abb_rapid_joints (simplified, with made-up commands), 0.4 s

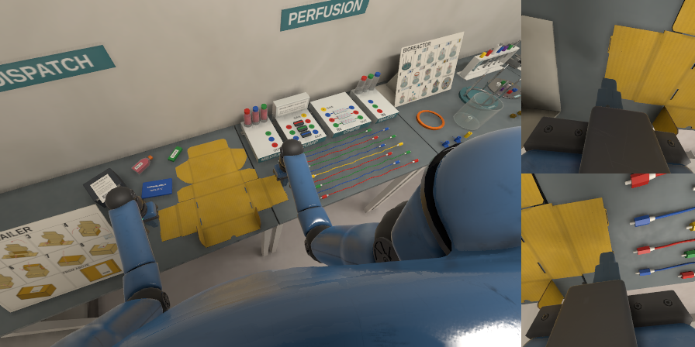R joints 8 9 88 2 -97 -8, 486 -266 845, 0 3 -100, 0 -100 -3, 0. L joints 9 9 88 2 -97 -8, 487 269 846, 0 -3 -100, 0 -100 3, 0. Torso joints 758. Base. Camera 94 -23 1668, 49 -17 -86, -33 -94 0
T_ROB_R: MoveAbsJ [8.1,8.7,87.7,1.9,-97.0,-7.9], v10, fine, tool0;
T_ROB_R: g_MoveTo 0.0;
T_ROB_L: MoveAbsJ [8.5,8.9,87.7,2.0,-97.0,-8.2], v10, fine, tool0;
T_ROB_L: g_MoveTo 0.0;
Set_torso [757.8];
Set_base [0.0,0.0,0.0];

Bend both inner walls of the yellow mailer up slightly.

T_ROB_R: MoveAbsJ [9.9,11.3,75.5,0.8,-87.1,-9.9], v150, fine, tool0;
T_ROB_L: MoveAbsJ [10.4,11.7,75.2,1.3,-86.9,-10.4], v150, fine, tool0;
Set_base [-0.1,0.2,0.0];
